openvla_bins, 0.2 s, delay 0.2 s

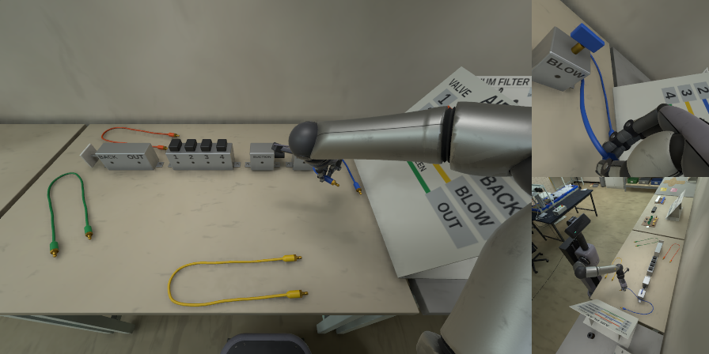R 159 -6 560, 14 69 71, 69 -58 44, 8, tips 13 25 105, 20 43 105, 6 48 107, -8 35 48. Base. Head 0 49. Camera 1383, 0 -66 -75

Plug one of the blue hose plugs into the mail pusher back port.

119 131 125 128 101 99 0 128 128 128 128 128 128 128 128 128 128 128 128 128 128 128 128 128
